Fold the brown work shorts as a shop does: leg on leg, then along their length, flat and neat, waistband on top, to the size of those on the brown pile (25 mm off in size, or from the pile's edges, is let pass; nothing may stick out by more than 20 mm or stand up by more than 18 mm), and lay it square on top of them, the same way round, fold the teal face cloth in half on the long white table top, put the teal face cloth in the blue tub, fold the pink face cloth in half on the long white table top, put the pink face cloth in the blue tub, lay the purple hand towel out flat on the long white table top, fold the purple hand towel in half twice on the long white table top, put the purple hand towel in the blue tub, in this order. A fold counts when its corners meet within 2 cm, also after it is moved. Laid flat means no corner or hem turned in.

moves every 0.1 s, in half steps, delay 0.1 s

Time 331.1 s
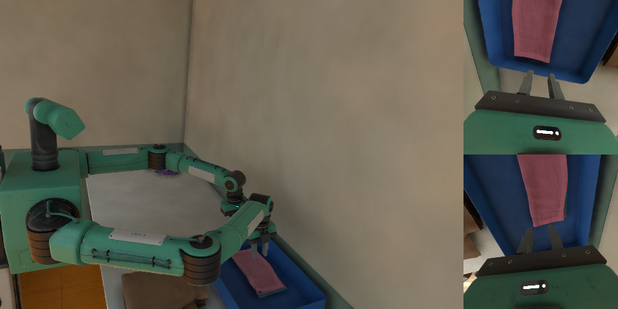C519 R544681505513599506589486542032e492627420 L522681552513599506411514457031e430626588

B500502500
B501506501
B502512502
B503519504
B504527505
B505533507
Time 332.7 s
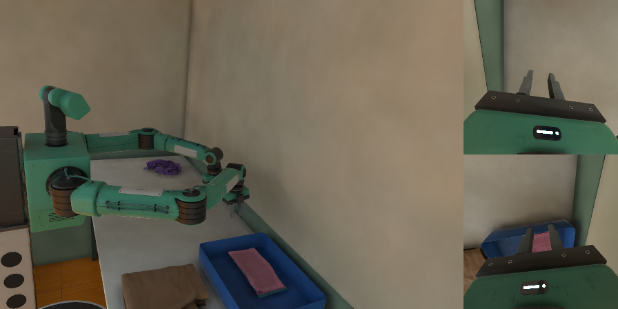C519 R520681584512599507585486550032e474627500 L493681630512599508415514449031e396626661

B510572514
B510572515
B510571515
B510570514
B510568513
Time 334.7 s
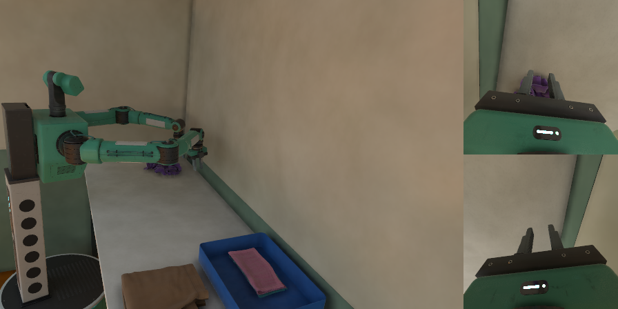C519 R467681702511599509577486562032e436627607 L434681743511599509423514437031e337626757

hold
hold
R486500508500506500504 L493498508500504500504
R476502515500512500500 L490500516500508500500
R462504524501518502500 L486500526500512500500
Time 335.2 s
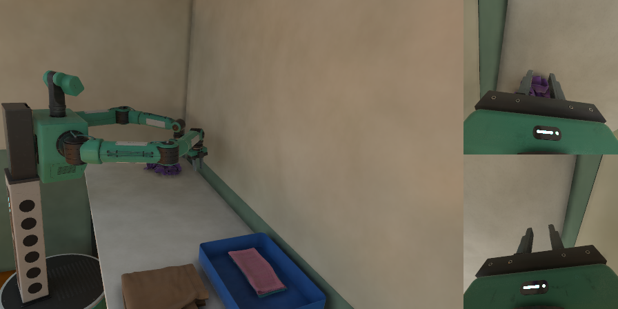C519 R466682703511599509579486559036e436627609 L434681744511599509422514439035e336626758

R453506532501522502500 L482500532499516503500
R445508538501526502500 L480500538499520503500
R443510539499530503500 L480502542499520503500
R439510541499530503500 L480502542501520502500
R439508541501530502500 L480502542501522502500
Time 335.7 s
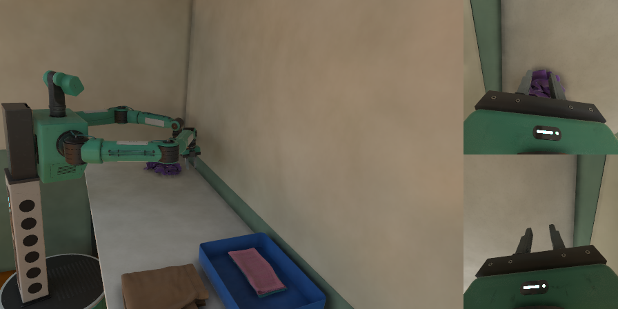C519 R453684713511599506591487539036e435628618 L430682754510599507413512453035e332627764

R440508538502530504500 L477502541499522503500
R441510540502530504500 L477502541499520503500e487504515
R441510540501530502500 L480502542501520502500e484502514
R441510540501532502500 L480500542501522502500e488504512
R441510540502532504500 L480502542499522503500e487504510
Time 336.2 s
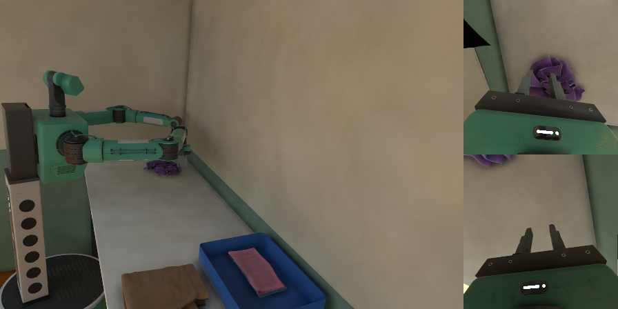C519 R438687724510599504599489511036e432629630 L425683766509599505405510471035e326628769

R441510540502530504500 L480502542499520503500
R441510540501530502500 L480500542501520502500
R441508540501530502500 L480500542501522502500
R439510541501530502500 L479502540501522502500
R441510540502530504500 L479502540499520503500
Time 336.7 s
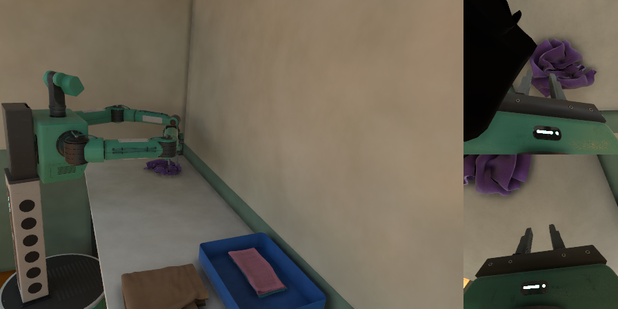C519 R422691735509600502598492482036e426632643 L419684777507600503401508491035e322629773

R441510540502530504500 L480502542499520503500
R441510540501530502500 L479502540501520502500
R441510540501530502500 L479502540501522502500
R442510537501530502500 L480500542501522502500
R442510537502530504500 L482500541501520502500
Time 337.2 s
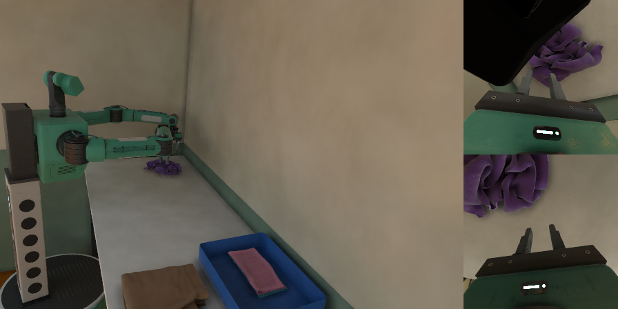C519 R406694747506600500589495455036e419634656 L414685789506600501401505511035e318630776

R443510539502530504500e462506552 L481502540501520502500e501502502
R443510539501530502500 L479502540499520503500e502502499
R441508540501530502500 L479500540499520503500e503500497
R441510540502530504500 L479502540501522502500
R443510539502530504500 L481502540501522502500
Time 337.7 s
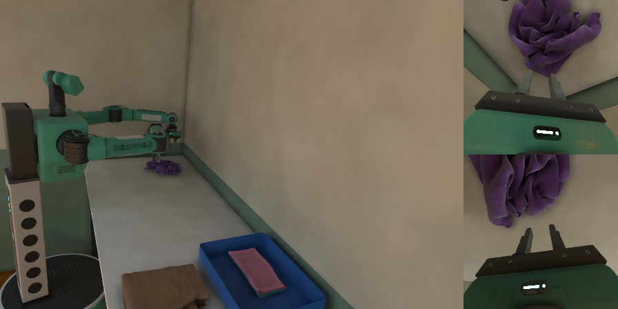C519 R391697758504600499572497431036e408636669 L409687801503600500405503531035e316630778

R443508539501530502500 L481500540502520504500
R442508537501530502500 L480500538502520504500
R446508536502528504500 L482500537501520502500
R452508531502526504500 L484502533501518502500
R462506524503520501500 L488500523501514502500
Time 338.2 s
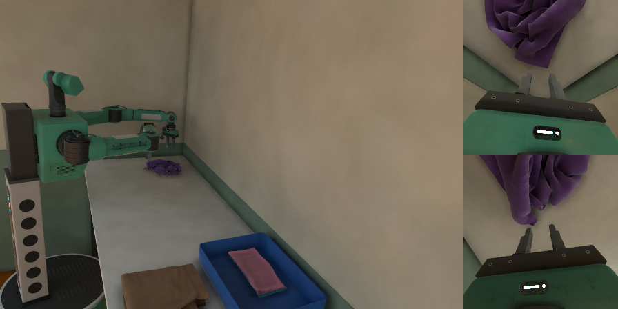C519 R376700769500600499551499414036e395639680 L404687813501600500413501548035e317631777

R474502516502514499500 L491500513501510502500
R487500506 L494498505
hold
hold
hold
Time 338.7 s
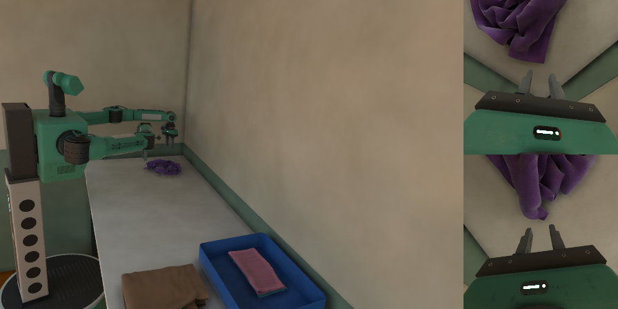C519 R371701773501600500543500410036e392639682 L402688816500600500416500554035e317631777

hold
hold
R500498496
L499496494
hold
hold
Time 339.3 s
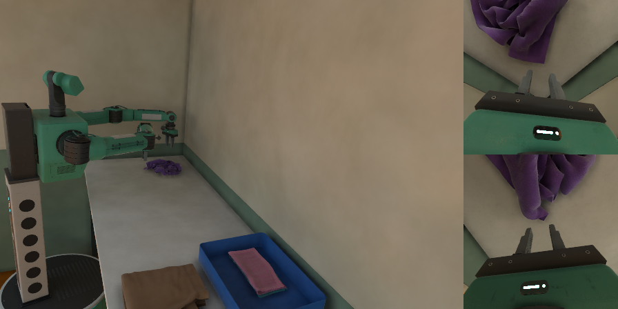C519 R371702773501600500543500410036e392639682 L402688816500600500416500554035e317631777

hold
R498498496500500500510 L498498496500496500500
R498498495501500497500 L498500496500490500500
R496498491502500495500 L499504494500482500500
R494498492504500494500 L499506494500478500500
R495500494506500493500 L499508494500474500500
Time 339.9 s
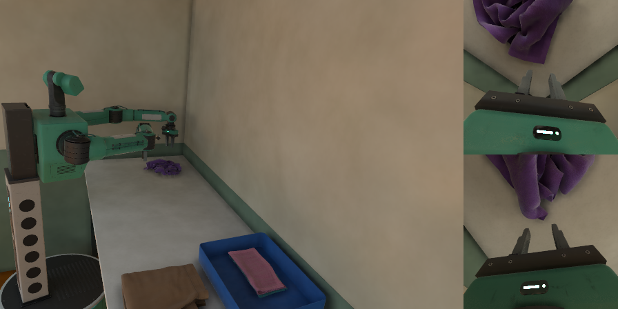C519 R370702772503600501543499410046e393639682 L403689815500600500411500545035e317632777

R497500493505500491500 L499512494500472500500
R497500493505500491500 L501516493500472500500
R498502495505500491500 L501518493500472500500
R498504495503500492500 L499520494502470499500e508508494
R498504495504500494500 L499522494502470499500
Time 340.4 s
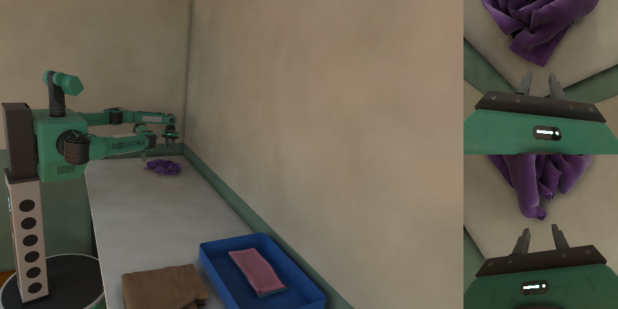C519 R370702771511599505543500410046e394638681 L403693815500600500402500520035e318634777

R498504496506500493500 L498524495500472500500
R501506497505500491500 L499526494500472500500
R501508497505500491500 L500528496500472500500
R501508497505500491500 L498528496500472500500
R503508497503500492500 L498530495500470500500
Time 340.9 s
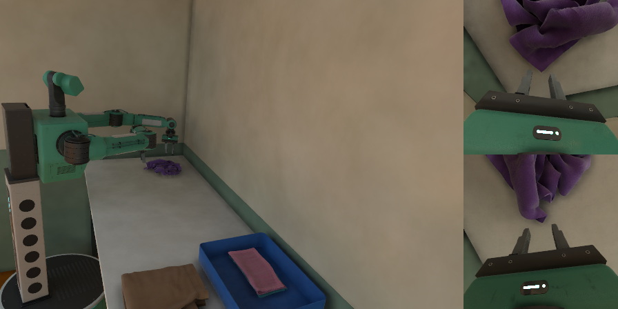C519 R370705771518598509543500410046e395638681 L403701814500600500400500493035e318638776

R501510497503500492500 L499530494500472500500
R502518499 L500534496500484500500
R506528499 L498538496
R512540501502502499500 L498540496
R511544504 L498538496
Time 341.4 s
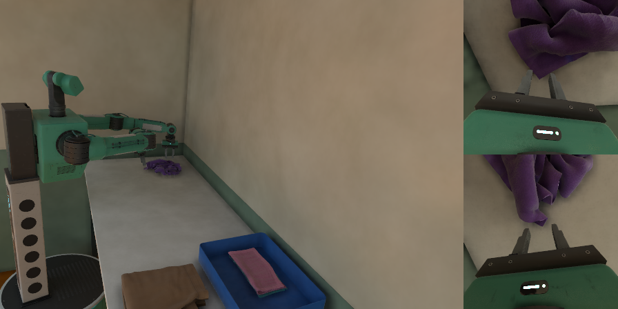C519 R371711771523597511543500410046e394641681 L403711814500600500403500477035e320644774

R508536503 L498532495
R506526499 L497522497
R504512498
L498500495
hold
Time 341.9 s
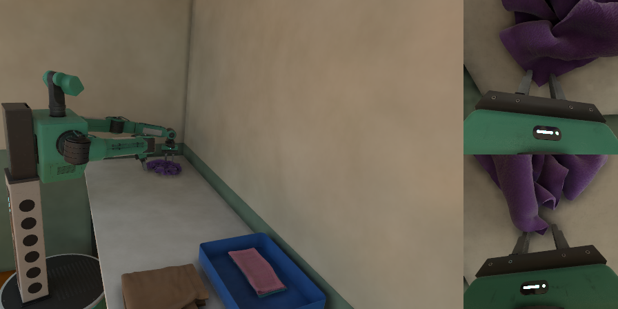C519 R373718772523597511542500409046e393644681 L403718814500600500403500477035e321647773

L497498497
hold
R501500497 L498498496
L498500496
R501502497 L498502496
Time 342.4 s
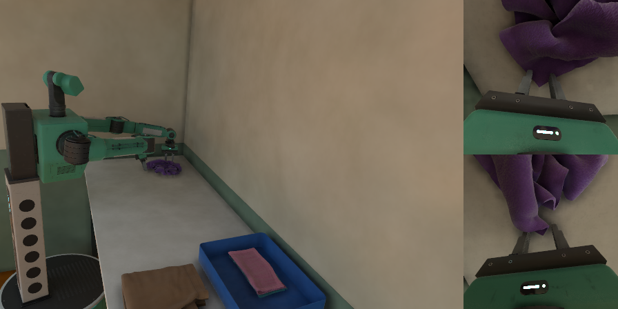C519 R373719772523597511542500409046e393645681 L403718814500600500403500477035e321647772

L498502495
R501502497
R502502499
L498502496500498500500
R502502499500500500491 L498502496500498500492
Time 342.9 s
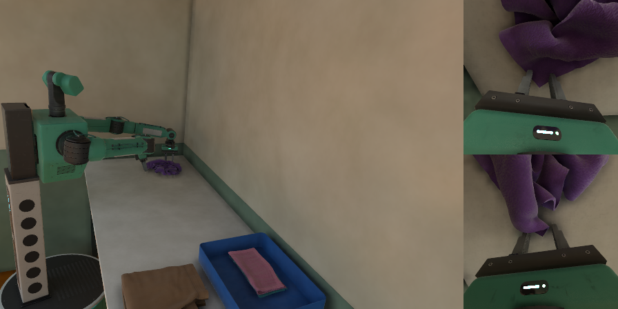C519 R373719772523597511542500409047e392645681 L403719814500600500403500477035e322648772

L497502497500500500500
hold
R499502498500498500497
R499502498500500500490 L497502497500500500493
hold
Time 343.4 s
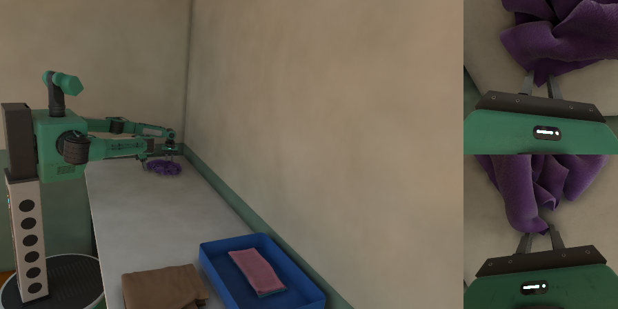C519 R373719772523597511543500410030e392645682 L403719814500600500403500477021e321648772

R501502497502500499490 L498502496500500500492
hold
hold
hold
R499502498500500500491 L497502497500500500496
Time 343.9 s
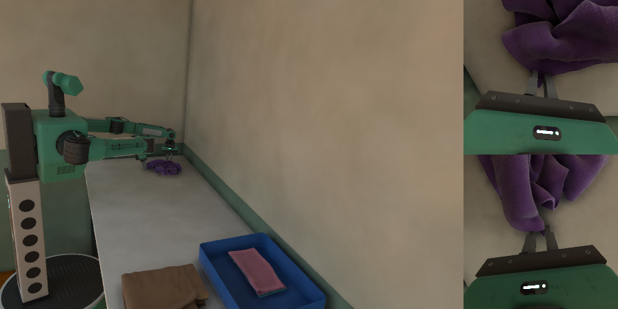C519 R373719772523597511543500410020e392645681 L403719814501600499403500477014e321648772

R499502498500500500490
R500502500501500502495 L497502497501500502495
L498502496501500502495
L498502496
hold
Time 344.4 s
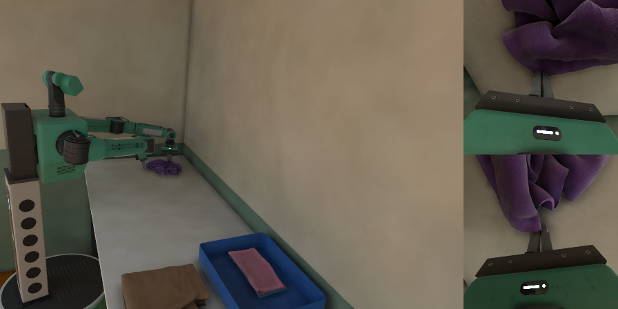C519 R373719772523597511543500409005e392645681 L403719814500600500403500477002e322648772

hold
hold
hold
hold
R499500498
hold
R500502500
hold
hold
hold
hold
hold
hold
R499500498
hold
R499502498
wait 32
R502492495500496500500 L498490496501500497500
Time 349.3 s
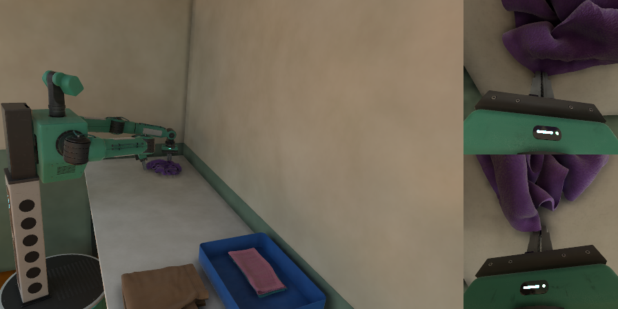C519 R373719772523597511542500409005e392645681 L403719814500600500403500477002e322648772

R504478489499490498500 L500478496501498497500
R510460484497486497500 L500462496503496497500
R512448479497482497500 L503450492502494495495
R516444477497480497500 L502444495502494495500
R510464484497486499500 L502462495
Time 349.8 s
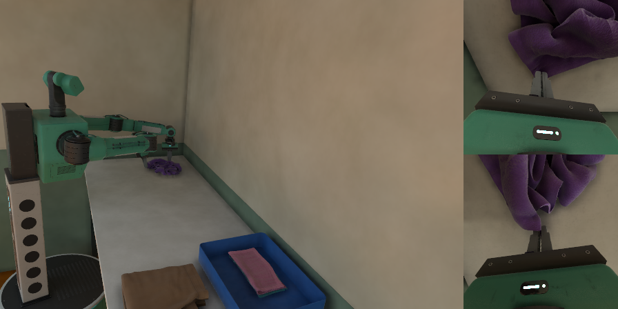C519 R375711769523597512553497415004e398638678 L404710814503600501404504474000e317643777

R503488492
hold
R499498498
hold
hold
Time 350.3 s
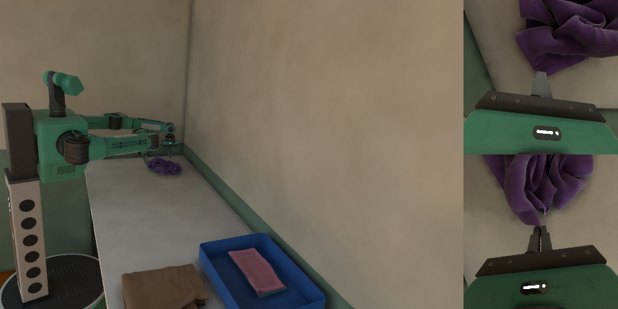C519 R376708768523597512556496418004e399637677 L404708814504600501404504473000e317642777

hold
L496500500501502502540
L494504501499504503540
L492510501498506505540
L490514502498508505540
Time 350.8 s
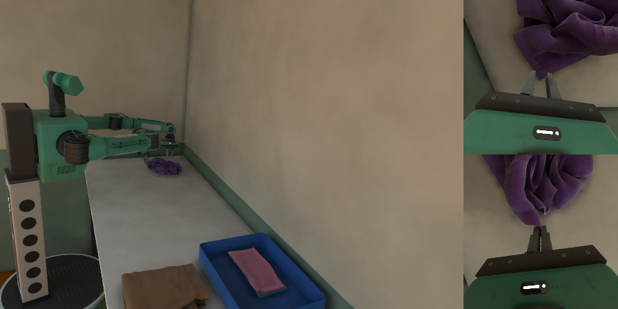C519 R376708768523597512556496417004e399637677 L403709815502600500403502476041e318643776

L494518501499508503537
L496520500501506502500
L496522500501506502500
L497522499500506500500
L497520497502506499500
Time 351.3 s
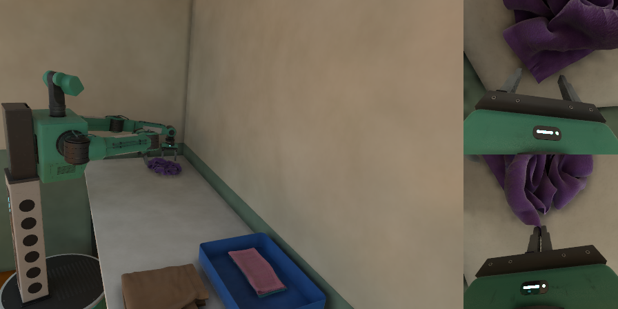C519 R376708768523597512556496417004e399637677 L403715816500600500402500482078e321646773

L497518497502504499500
L497514497500504500500
L498510496
hold
hold
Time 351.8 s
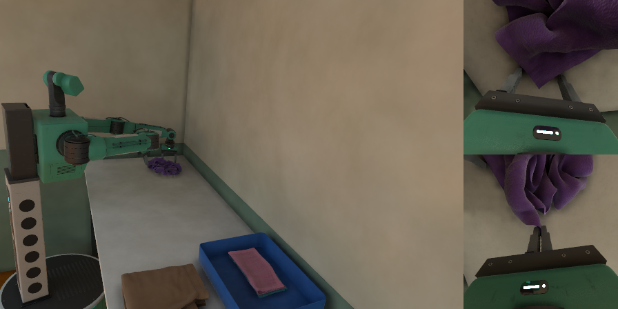C519 R376708768523597512556496418004e399637677 L403719816500600500401500485078e322649772

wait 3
L498498495
L498500495
hold
L498500496500500500490
L498502496
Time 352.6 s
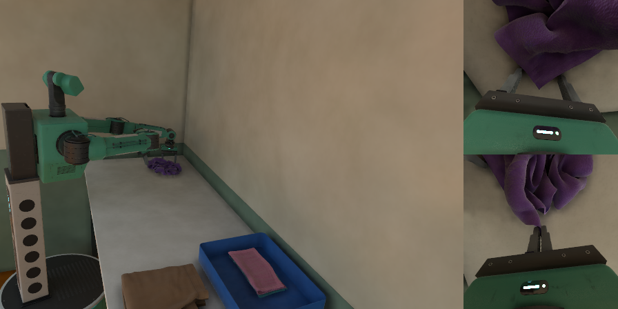C519 R376708768523597512556496417004e399637677 L403720816500600500401500485070e322649771

hold
hold
L496500495500500500490
hold
L498502495500500500497
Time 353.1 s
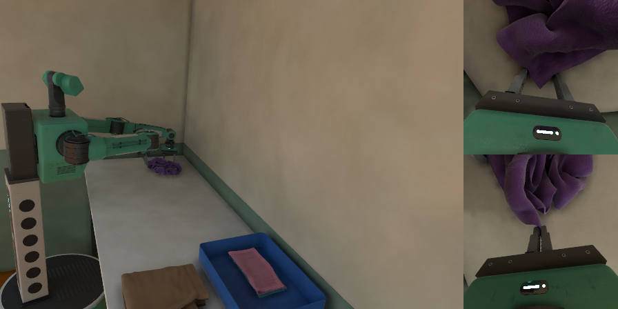C519 R376708768523597512556496417004e399637677 L403720816500600500401500485058e322649771

L498500495500500500490
hold
L498500495500500500497
L498500496500500500490
hold
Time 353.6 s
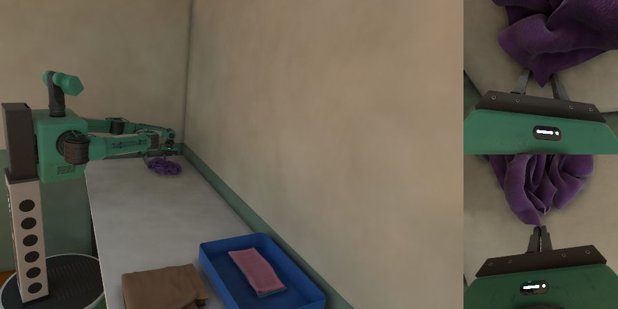C519 R376708768523597512556496417004e399637677 L403720816500600500401500485038e322649771

L496500495500500500510
hold
hold
hold
L498500495500500500490
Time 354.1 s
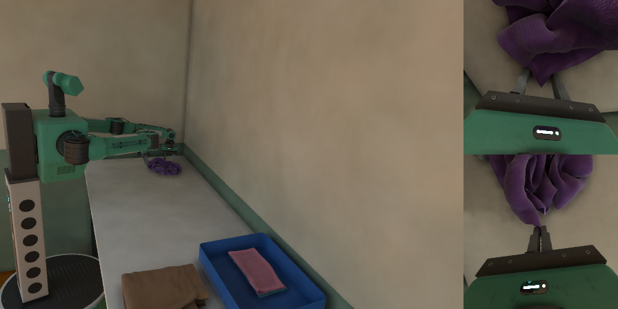C519 R376708768523597512556496417004e399637677 L403720816500600500401500485047e322649772

hold
hold
hold
L497500497500500500490
L497500497500500500490
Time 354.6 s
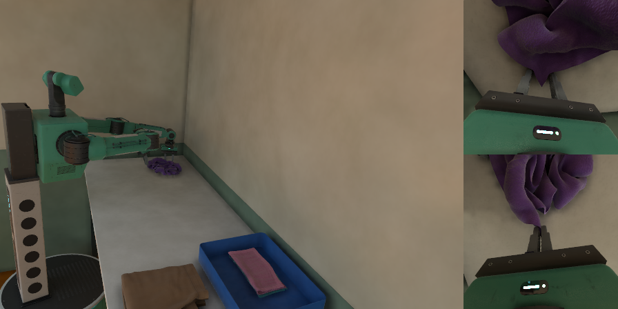C519 R376708768523597512556496418004e399637677 L403720816500600500401500485029e322649771

L496500495500500500490
hold
L498500496500500500492
hold
L498500495500500500492
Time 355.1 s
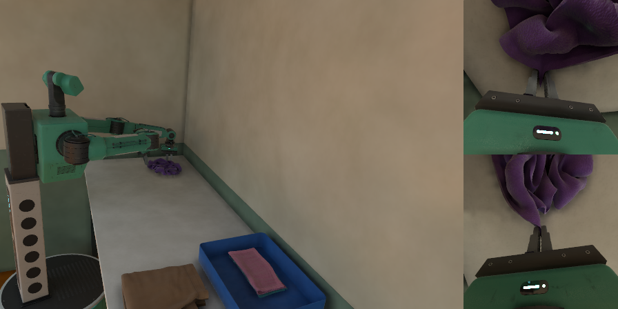C519 R376708768523597512556496417004e399637677 L403720816500600500401500485015e322649771

L498500495500500500492
L496500495500500500494
L496500495500500500494
L496500495500500500494
hold
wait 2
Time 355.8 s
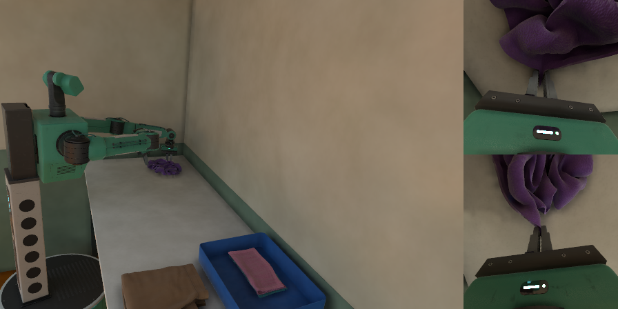C519 R376708768523597512556496417004e399637677 L403720816500600500401500486012e322649772

hold
R500492496500498500500 L498490495502498499500
R502486495499496498500 L497478493
R504476494499494498500 L497462493501496497500
R504470494499494498500 L498452490500496496500
R507464490499492498500 L499446489502496495500
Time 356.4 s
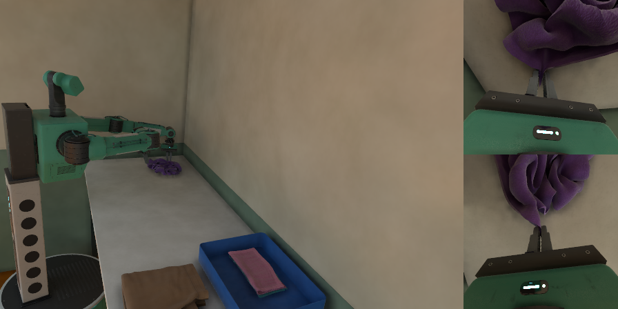C519 R377703767524596512559495420004e400635676 L402713815502600501401502484011e317646776

R510462489498490496500 L501444488503496497500
R514462487498490496500 L502444490503494497500
R515462484497486497500 L504446489502492495500
R517460484496482495500 L504446489501490493500
R521460484495480494500 L508444488501488493500e495474504
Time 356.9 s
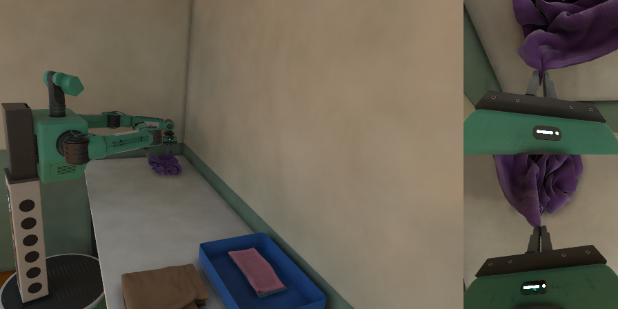C519 R381693764525596512569491428004e404628673 L404699813507600503403507478011e312640780

R526460479495480494500 L508448488501486493500e499474503
R531460477496478495500 L509448487501486493500e498480501
R535460475496478495500 L510450484501486493500e504480500
R537460474495480494500 L513450485502488495500
R538460476495480494500 L512450488502488495500
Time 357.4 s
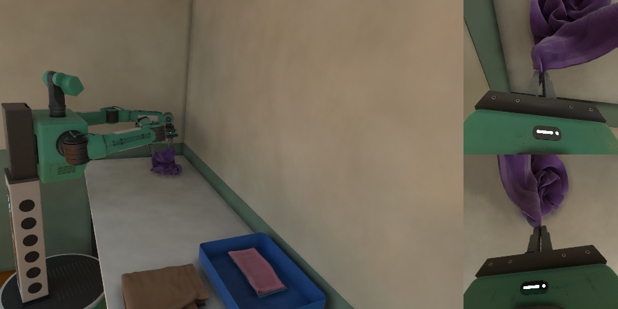C519 R389683759528595513581484444004e410621666 L407685810512599506407514466008e310633782

R536464477496482495500 L511458486502488495500
R528472480497486497500 L510468489500492496500
R521480484497490497500 L507478490501494497500
R511488491 L502488495
hold
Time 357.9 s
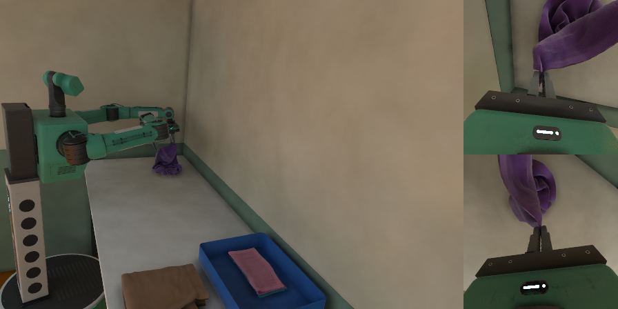C519 R396676755529595513586480454004e414617661 L409678808515599508410517460008e311630782

L499496498499500498500
hold
hold
hold
L500498496
hold
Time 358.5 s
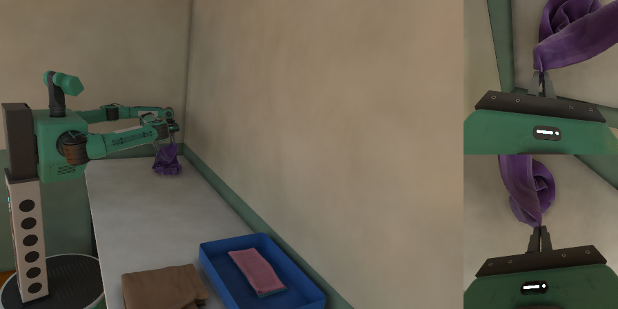C519 R396676755529595513586480454004e414617661 L409678808516598507410517460008e310630782

hold
hold
R507492492502496499500 L503490497502498499500
R517482490499492498500 L506482495501496497500
R528472485498488496500 L509470491500494496500
R536464482496484495500 L511462491501492493500
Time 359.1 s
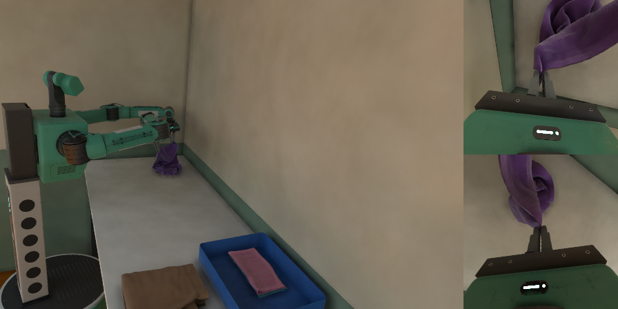C519 R399674754530594514588479457004e416615658 L410676808517598508411519459008e311628781

R544458480495482494500 L513456490501490493500
R546456481495482494500 L514454487501488493500
R548456480495480494500 L516454486501488493500
R548456480495480494500 L517454488501490493500e512476488
R548456480495482494500 L517454488500490491500
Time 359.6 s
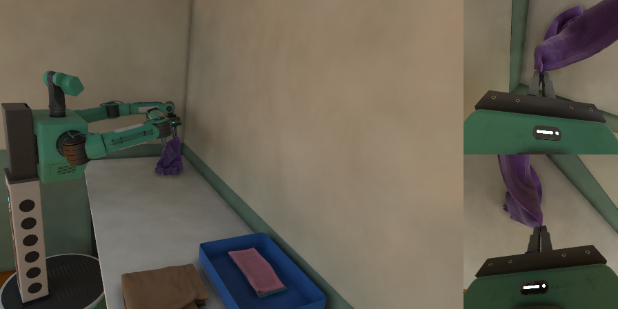C519 R411663749532593515593472475004e419609651 L415664805522597511417525450007e312623780

R546456481495482494500 L514452487500490491500
R545454482495480494500 L514454487501490493500
R547456483496480495500 L516454486501488493500
R548456485495480494500 L517454484501488493500
R548456485495482494500 L515454484500490491500
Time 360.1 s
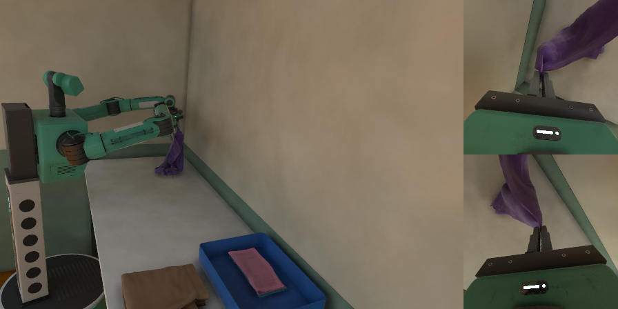C519 R424652745534592517594466493004e422604643 L419652803528595514424531442007e314618778

R545456484495482494500 L513454485500490491500
R548454485494482492500 L515452484499490492500
R548454485494480492500 L517454484499490494500
R548456485495480494500 L516454482499490494500
R549456487495482494500 L516454482500490491500
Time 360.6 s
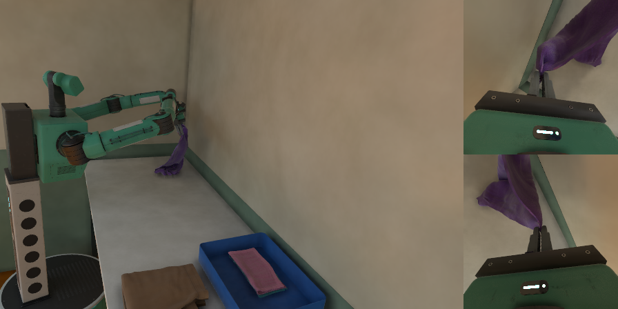C519 R437640741537591518591460512004e423600638 L424640799533593516432535436007e317612775

R547454487494482492500 L516454482500492491500e516476482
R545456488494482492500 L516456482499492492500
R548456489494482492500 L516454482499490492500
R546458490495482494500 L513458481499490494500
R540462491495484494500 L511460482499492494500
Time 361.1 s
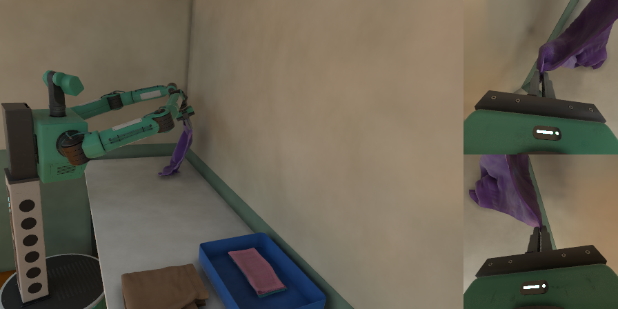C519 R451628738540590520585456530004e423596636 L429628794538590518441539430007e320606770

R532470492496488495500 L509470485499494494500
R520478495497492497500 L507480490500496496500
R507488497 L502488495
R501494497
hold
